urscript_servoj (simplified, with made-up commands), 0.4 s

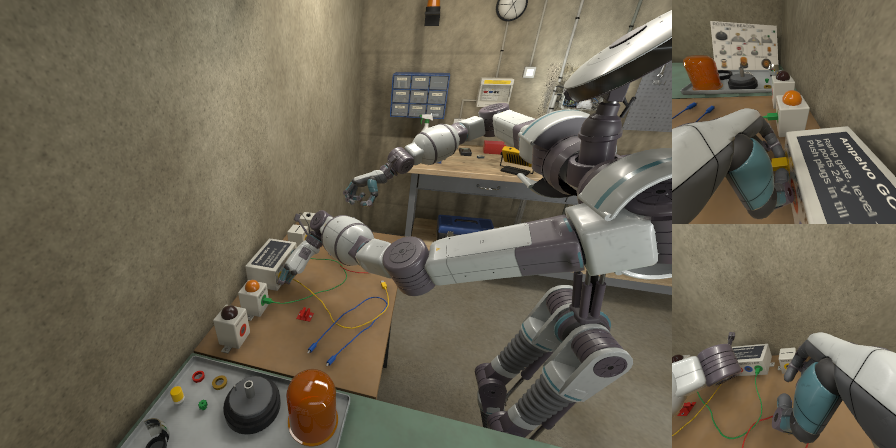R joints 89 90 -96 119 61 -24 80, 602 -400 218, 22 60 -77, 94 -35 0, 11, tips 24 36 133, 26 81 135, 9 54 92. L joints 74 -9 -80 46 16 -94 155, 855 -143 36, 54 -7 -84, -7 -100 3, 8, tips 22 -39 132, 26 -77 136, 8 -56 78. Torso joints 548. Base. Camera 543 801 803, 10 -87 -49, -99 -11 -1
right: servoj([1.5566, 1.5744, -1.6673, 2.0807, 1.0575, -0.4187, 1.3911])
right: rq_move(231)
right: set_thumb([0.024, 0.036, 0.133])
right: set_index([0.026, 0.081, 0.135])
right: set_middle([0.009, 0.054, 0.092])
left: servoj([1.2945, -0.1636, -1.4037, 0.8097, 0.2798, -1.6434, 2.7115])
left: rq_move(239)
left: set_thumb([0.022, -0.039, 0.132])
left: set_index([0.026, -0.077, 0.136])
left: set_middle([0.008, -0.056, 0.078])
set_torso([0.548])
set_base([0.000, 0.000, 0.0000])

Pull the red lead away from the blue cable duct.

right: servoj([1.5567, 1.5747, -1.6673, 2.0815, 1.0566, -0.4189, 1.3919])
right: set_thumb([0.025, 0.036, 0.133])
left: servoj([1.3049, -0.1013, -1.3944, 0.9753, 0.2925, -1.7504, 2.7230])
left: rq_move(229)
left: set_thumb([0.024, -0.036, 0.133])
left: set_index([0.025, -0.082, 0.135])
left: set_middle([0.009, -0.055, 0.088])
